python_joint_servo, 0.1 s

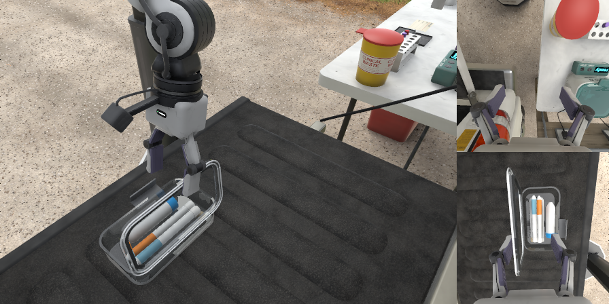R joints 132 38 93 -63 -40 -70, 540 -544 152, 3 -25 -97, -100 -1 -3, 67. L joints 124 0 68 0 -56 0, 679 247 232, 0 0 -100, 0 100 0, 96. Torso joints 738. Camera 844 -769 528, -48 57 -67, 76 64 -1
right.servo_j([2.303, 0.665, 1.624, -1.102, -0.705, -1.213])
right.gripper.move(0.067)
left.servo_j([2.166, 0.000, 1.190, 0.000, -0.973, 0.000])
left.gripper.move(0.096)
torso.move(0.738)

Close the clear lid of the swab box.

right.servo_j([2.399, 0.813, 1.810, -1.487, -0.661, -0.908])
left.servo_j([2.166, 0.000, 1.190, 0.000, -0.973, 0.001])
